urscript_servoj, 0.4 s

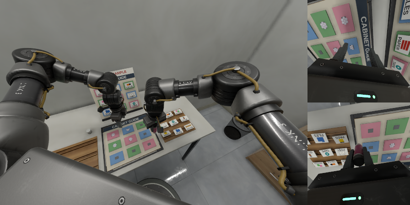R joints 96 -16 -106 88 -72 6 149, 416 100 102, 0 0 -100, -71 71 0, 25. L joints 98 47 -120 121 -67 -5 86, 421 320 74, -2 0 -100, 97 26 -2, 63. Torso joints 748. Base. Head 16 47. Camera 127 22 639, 66 19 -73, 28 -96 0
servoj([1.6692, -0.2839, -1.8557, 1.5344, -1.2617, 0.1014, 2.6047]) # right
rq_move(197) # right
servoj([1.7182, 0.8206, -2.0886, 2.1123, -1.1706, -0.0946, 1.5005]) # left
rq_move(108) # left
set_torso([0.748])
set_base([0.000, 0.000, 0.0000])
set_head([0.2815, 0.8189])

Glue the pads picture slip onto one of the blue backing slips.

servoj([1.6699, -0.2873, -1.8556, 1.5326, -1.2631, 0.1021, 2.6063]) # right
rq_move(255) # right
servoj([1.7182, 0.8244, -2.0891, 2.1145, -1.1696, -0.0967, 1.4987]) # left
set_base([0.000, 0.000, -0.1347])
